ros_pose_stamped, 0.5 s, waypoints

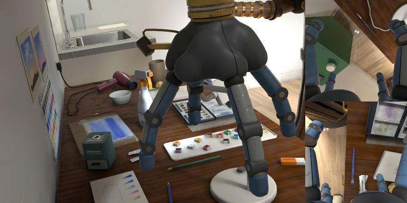R 281 -297 89, 0 8 -100, 78 -63 -5, 195, tips 0 -111 179, 140 0 163, 0 109 179, -143 0 161. L 680 661 289, 0 0 -100, 0 -100 0, 195, tips 0 110 179, 110 0 179, 0 -110 179, -110 0 179. Base. Camera 848 1082 526, -17 -93 -34, -97 22 -12
right_pose: {position: {x: 0.2812, y: -0.2973, z: 0.0894}, orientation: {x: -0.902, y: -0.431, z: -0.018, w: 0.036}}
right_gripper: {position: 0.1954}
right_thumb: {thumb_x: 0.0000, thumb_y: -0.1107, thumb_z: 0.1789}
right_index: {index_x: 0.1397, index_y: 0.0000, index_z: 0.1627}
right_middle: {middle_x: 0.0003, middle_y: 0.1090, middle_z: 0.1789}
right_ring: {ring_x: -0.1427, ring_y: 0.0001, ring_z: 0.1606}
left_pose: {position: {x: 0.6800, y: 0.6609, z: 0.2886}, orientation: {x: -1.000, y: 0.000, z: 0.001, w: 0.000}}
left_gripper: {position: 0.1954}
left_thumb: {thumb_x: 0.0000, thumb_y: 0.1097, thumb_z: 0.1788}
left_index: {index_x: 0.1098, index_y: 0.0000, index_z: 0.1788}
left_middle: {middle_x: 0.0000, middle_y: -0.1098, middle_z: 0.1788}
left_ring: {ring_x: -0.1098, ring_y: 0.0000, ring_z: 0.1788}
base: {forward: 0.0000, left: 0.0000, turn_left: 0.000}

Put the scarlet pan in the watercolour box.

right_pose: {position: {x: 0.2892, y: -0.2797, z: 0.0896}, orientation: {x: -0.910, y: -0.412, z: -0.018, w: 0.035}}
right_gripper: {position: 0.1737}
right_thumb: {thumb_x: 0.0000, thumb_y: -0.0960, thumb_z: 0.1791}
right_index: {index_x: 0.1460, index_y: 0.0000, index_z: 0.1577}
right_middle: {middle_x: 0.0003, middle_y: 0.0961, middle_z: 0.1788}
right_ring: {ring_x: -0.1464, ring_y: 0.0001, ring_z: 0.1572}
left_pose: {position: {x: 0.6800, y: 0.6609, z: 0.2887}, orientation: {x: -1.000, y: 0.000, z: 0.001, w: 0.001}}
base: {forward: 0.0000, left: -0.0001, turn_left: 0.000}
